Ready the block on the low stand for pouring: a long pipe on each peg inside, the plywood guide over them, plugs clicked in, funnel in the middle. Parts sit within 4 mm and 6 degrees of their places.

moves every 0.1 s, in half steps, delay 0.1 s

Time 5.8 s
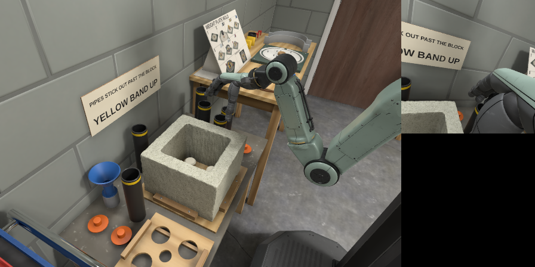C539 R521617440465594501452481586115t519487648i527625649m505626650r484626645e604638387

hold
Rm500498500
Ri497500500m500477498r500488501
Ri495500500m501448482r500451492
Ri493500499m502435455r502430465
Rm502452449r503439437
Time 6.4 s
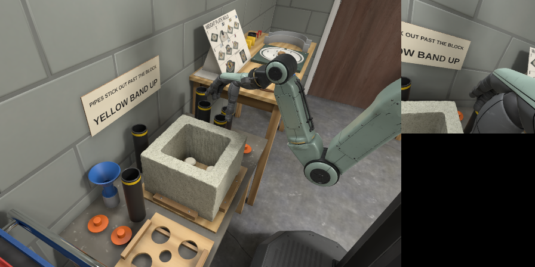C539 R521617440465594501452481586092t519487648i522624649m506574631r483577636e604638387

Rm502479463r504471444
Rm501495485
Rm501498492r500500491
Rm500500494
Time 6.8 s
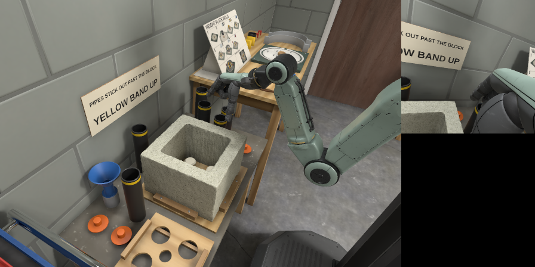C539 R521617440465594501452481586081t520487647i520621650m508552594r487548581e604638387

Rm500500496 B495500500
B484500500
B470500500
B459500500
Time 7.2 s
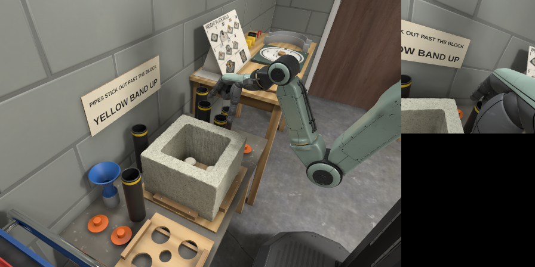C539 R526618437466594501452482586081t520487648i520621650m508553590r487548580e610638384

B456500499
B459500499
B469500500
B483500500
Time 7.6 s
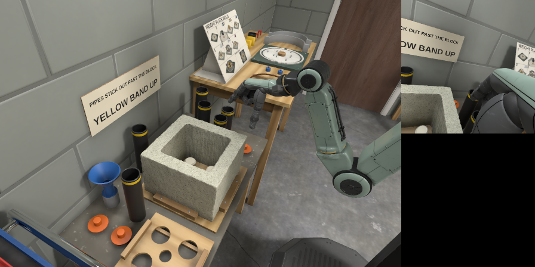C539 R543617428465594502453481586081t520487647i520621650m508553590r487548580e625638376

hold
hold
hold
hold
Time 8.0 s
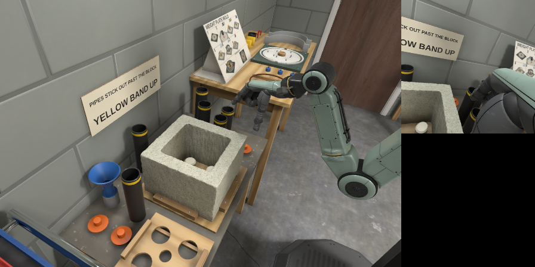C539 R543618428466594501452481586081t520487647i520621650m508553590r487548580e626638376

hold
hold
hold
R490504519t500502500i500499500
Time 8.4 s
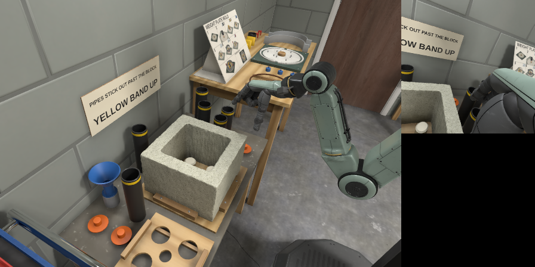C539 R544617428465594501452481586081t520487647i520621650m508553590r487548580e626638376

R482506540499502503500t500505501i500495500
R474510560494510506500t500508501i500493500
R467514575491516512500t500510501i500494499
R465518580489522517500t500511500
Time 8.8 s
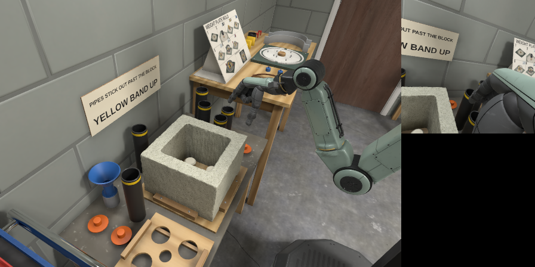C539 R537620443460592500461483591065t520497649i520610651m508553590r487548580e623637381

R468520577488526521500t500511500i500495499
R469520575488528521500t500510500
R469522575488528521500t499505500i499496500
R468526577488528521500t500505500i500496500m500500499r500500499
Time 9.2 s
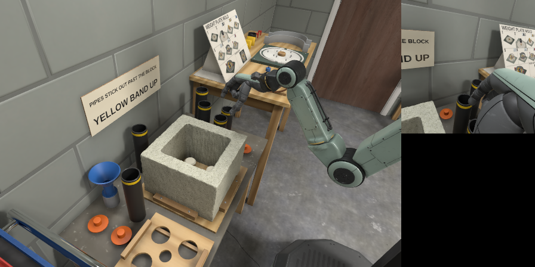C539 R529625460447585500482489598052t519507649i520606650m508553590r487548580e621635386

R467530580488526521500t501522499i501477499m500500497r500500497
R467532582488526521500t500501500i500499500m500500499r499500500
R467534580490526519500m500500501r500500501
R468536579491524516500
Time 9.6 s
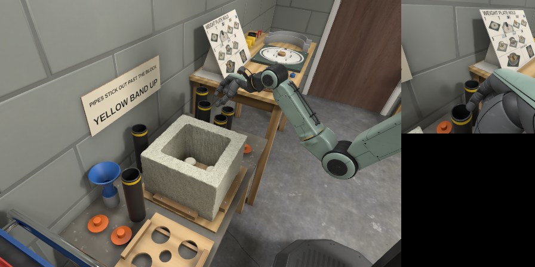C539 R522631475437577502499496600043t520514649i520600650m508552589r486548579e617632392

R470534576494518513500
R474528560496510508500
R483518542499506504500t500499500
R493508522
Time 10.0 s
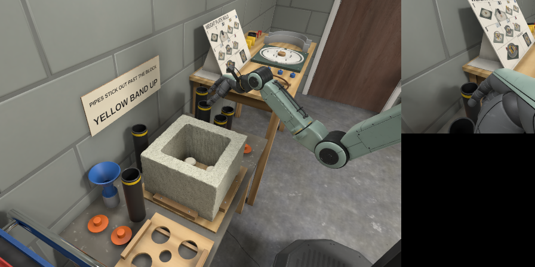C539 R517637489432573505508501600050t519509649i520604650m508553590r487548580e613628398

R498502505
hold
hold
R495518498
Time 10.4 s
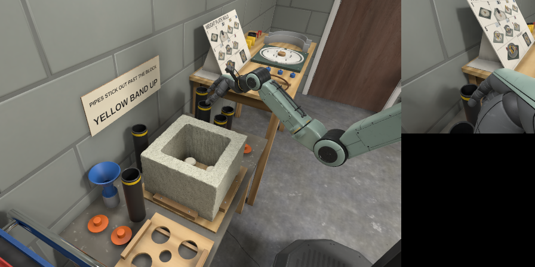C539 R516637490432573506509500600050t519509649i520604650m508553590r487548580e613627398

R491534499
R489542500
R489540500
R491536499
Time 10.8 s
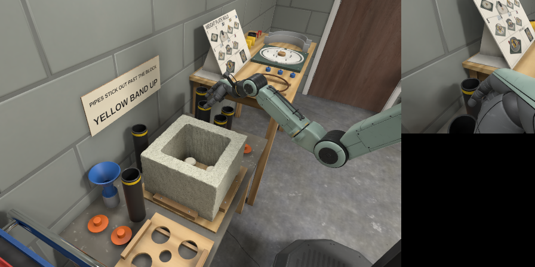C539 R514646489432573506509500600050t519509649i520604650m508553590r487548580e613628397

R494528500
R496516499
hold
hold
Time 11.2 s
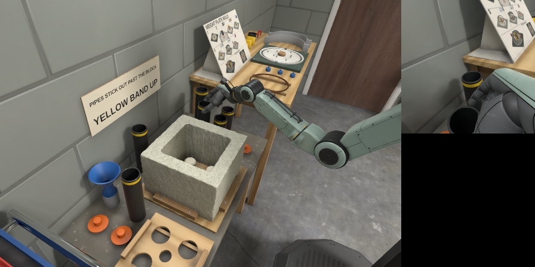C539 R513649489432573506509500600050t519509649i520604650m508553590r487548580e613628397

Rt500502500i500499500
Rt500505500i500496500
Rt500509500i500492500
Rt500511500i500490500
Rt500511500i500489500
Rt500510500i500489500
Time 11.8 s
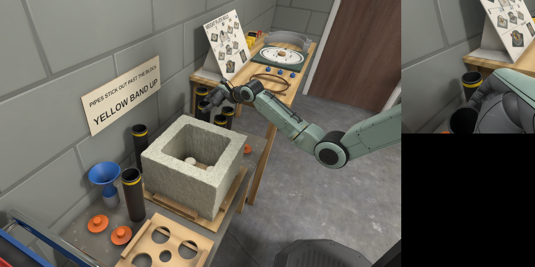C539 R513649489432573506509500600037t519518649i520595650m508553590r487548580e613628397

Rt501507499i501491499m500500499r500500499
Rt502521496i503478496m500500496r500500496
Rt503535491i505465490
Rt503537490i505465490m500500496r500500496
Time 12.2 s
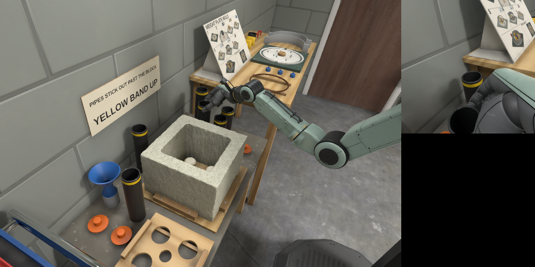C539 R513649489432573506509500600033t520520649i520592650m508553586r487548576e613628397

R500496500t503540489i505461488m500500496r500500497
R500478500m500500496r500500497
R500456500m500500496r500500497
R500430500500498500500m500500496r500501497
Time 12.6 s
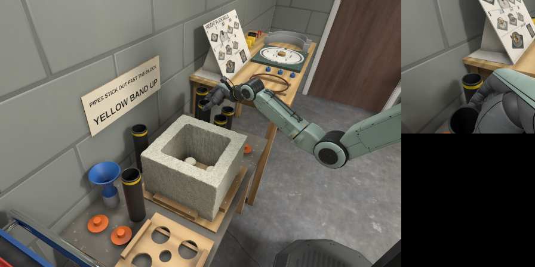C539 R513643489432573506509500600033t519520649i519591650m508553581r487549573e612628397

R501410502
R501398502500494500500m500500497r500501497
R500396500500492500500m500501497r500501497
R501394497500490500500
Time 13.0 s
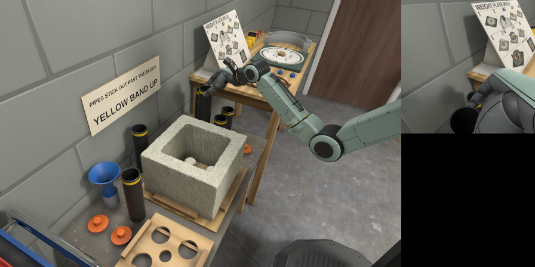C539 R513624489432573504505500600033t519520649i519591650m508553578r487550569e608623402

R502396493500488500500
R502398480500486500500m500501499r499502499
R501404468500486500500
R504414450499486498500
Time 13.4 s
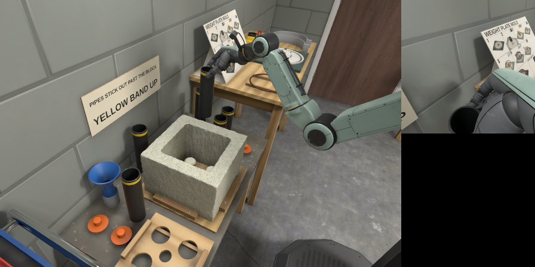C539 R514602485432573497496500600034t519520649i519591650m508554576r486552568e604617408

R504424433500486500500
R505440418500486500500
R506456409500486500500
R506472402498484501500
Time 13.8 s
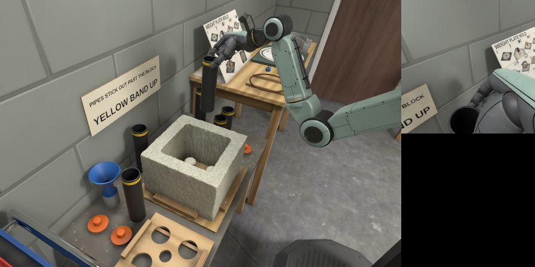C539 R515588468432573491486499599034t519520649i519591650m508555576r486552568e601616407

R507484400497484499500
R511498399497484499500
R515510399500486500500
R521522403500488500500
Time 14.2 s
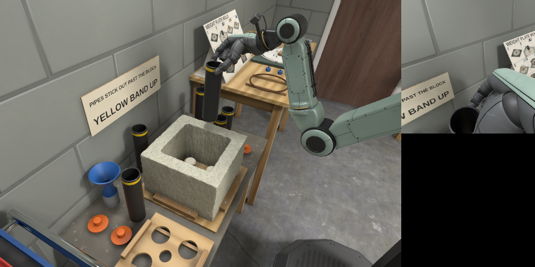C539 R517587446434573484476499597034t519520649i519591650m508555576r486552568e602621398

R526534410497490499500
R523546433497492499500
R516556456
R507554478
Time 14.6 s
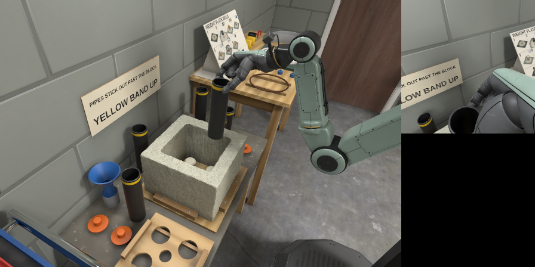C539 R522598430435573480470500596034t519520649i519591650m508555576r486552568e610630388

R502542493498498501500
R502522499
R503508501
hold
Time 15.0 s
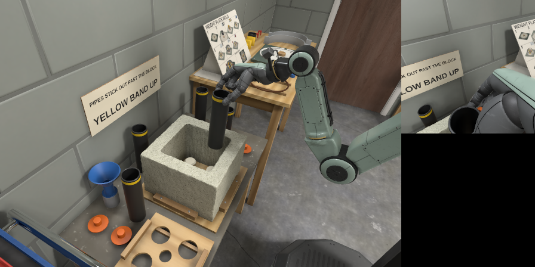C539 R523602430435573479470500595034t519520649i519591650m508555576r486552568e614633385

hold
R500520500
R498542501
R499562498
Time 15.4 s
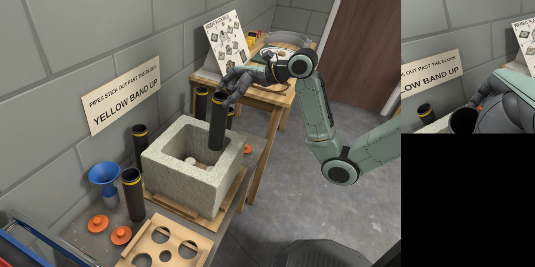C539 R522607430435573479470500595034t519520649i519591650m508555576r486552568e617634383

R499574498
R502582499
R502580499
R500574500
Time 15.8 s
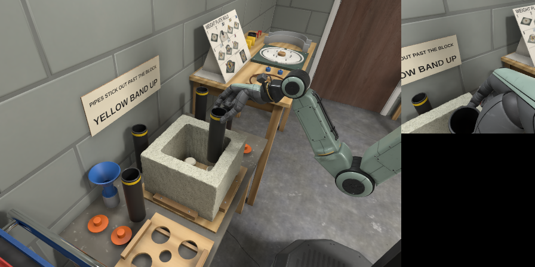C539 R522626429435573479470500595034t519520649i519591650m508555576r486552568e628639376

R500566500
R502550499
R502536499
R502532499
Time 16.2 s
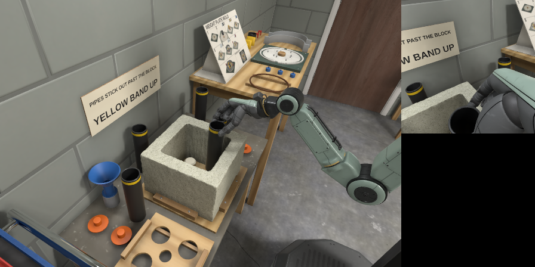C539 R522636429435573479470500595034t519520649i519591650m508555576r486552568e633640372

R500532500
R500532500
R500532500
R500530500
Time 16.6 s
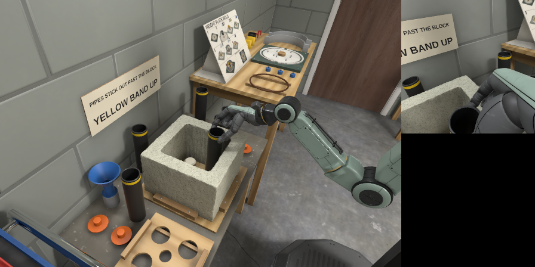C539 R522643429435573479470500595034t519520649i519591650m508555576r486552568e636641370

R502526499
R502514499
hold
hold
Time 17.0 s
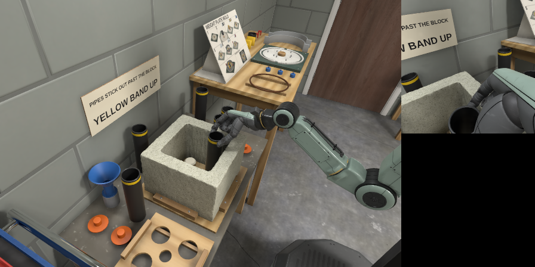C539 R522646429435573479470500595034t519520649i519591650m508555576r486552568e638641369

hold
R500500500500500500500
hold
Rt502539489
hold
hold
R500500500
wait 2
Rt501528494i504472494
Rt500508499i501492499
Rt500499500i500501500
hold
Rt500499500
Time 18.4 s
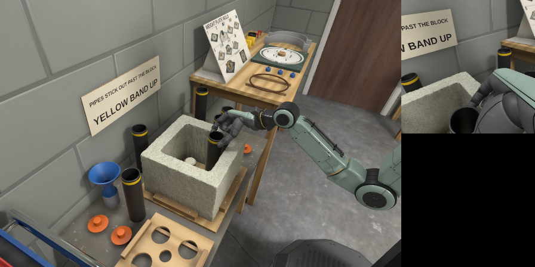C539 R522646429435573479470500595037t519518649i519594650m508555576r486552568e638641369

Ri501500500
Rt500497500i500502500
Rt500493500i500506500m500499504r500498504
Rt500492500i500509500m500499507r500499506
Rt501496500i501506500m500500507r500499506
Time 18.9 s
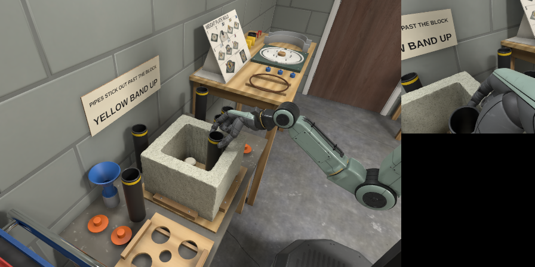C539 R522646429435573479470500595047t519511649i519601650m508553581r486551572e638641369

Ri501501500m500500507r501499506
Rm500499506r501498505
R500496500t500501500i500498500m500499505r501498505
R505482502m500499503r500499503
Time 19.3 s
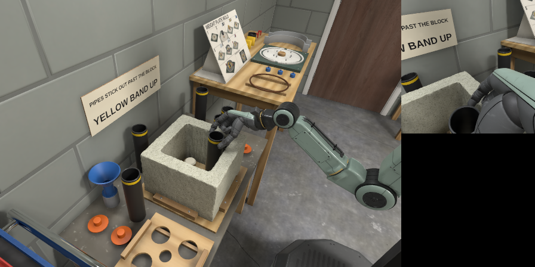C539 R522646429435573479470500595046t520511649i520601650m508553588r487549578e638641369

R511464507t500498500i500502500m500500502
R516446516500502500500t500497500i500503500
R516436528500504500500
R512438553500506500500
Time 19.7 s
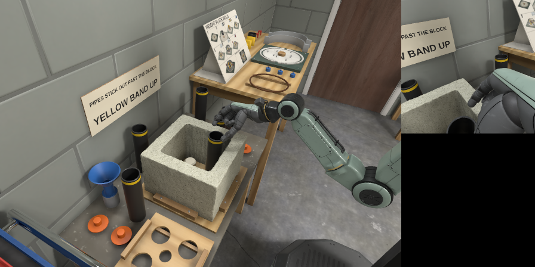C539 R526633434434572481472500596050t520509649i520603650m508553589r487548579e635641372

R510450575499510498500
R506462589499516498500
R499472594500520500500
R493484596500520500500
